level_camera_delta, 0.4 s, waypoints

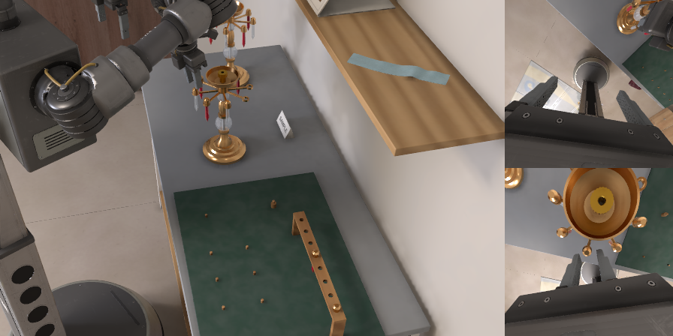R -155 1024 1490, 13 99 11, 64 0 -77, 30. L -367 848 1496, 0 100 0, 65 0 -76, 110. Base. Camera 1312, 1 68 74, 100 -1 0

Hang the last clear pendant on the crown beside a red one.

R536482430500521500500 L500500499500500500500
